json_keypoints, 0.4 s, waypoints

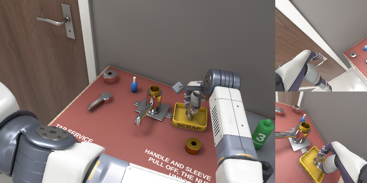R 510 -392 906, 0 0 -100, 85 52 0, 16, tips 15 32 124, 25 62 125, 6 63 125, -10 43 56, -22 42 51. L 452 142 1217, 0 0 -100, -100 0 0, 96, tips 15 12 123, 21 -106 124, 4 -106 125, -13 -107 122, -28 -104 102. Camera -84 -478 1487, 67 32 -67, 45 -89 3
{"right": {"points": [509.3, -391.4, 1026.1, 494.6, -400.9, 906.0, 525.0, -382.2, 906.1], "thumb": [14.7, 31.8, 124.2], "index": [24.9, 62.3, 125.4], "middle": [6.4, 62.7, 125.1], "ring": [-9.7, 43.2, 55.6], "little": [-22.0, 41.8, 50.9]}, "left": {"points": [451.7, 141.6, 1336.9, 393.6, 141.6, 1216.9, 509.6, 141.6, 1216.8], "thumb": [15.1, 12.0, 123.1], "index": [21.1, -105.7, 124.2], "middle": [4.0, -106.2, 125.3], "ring": [-12.5, -106.9, 121.6], "little": [-28.1, -104.4, 102.2]}}

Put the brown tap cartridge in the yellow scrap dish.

{"right": {"points": [509.1, -391.4, 1019.3, 491.5, -402.7, 899.2, 527.9, -380.3, 899.3], "thumb": [14.8, 27.3, 124.4], "index": [25.2, 66.8, 125.6], "middle": [6.4, 66.9, 125.0], "ring": [-9.8, 43.5, 55.4], "little": [-21.7, 41.8, 50.9]}, "left": {"points": [451.5, 142.0, 1336.9, 393.4, 141.9, 1216.9, 509.4, 142.0, 1216.9]}}
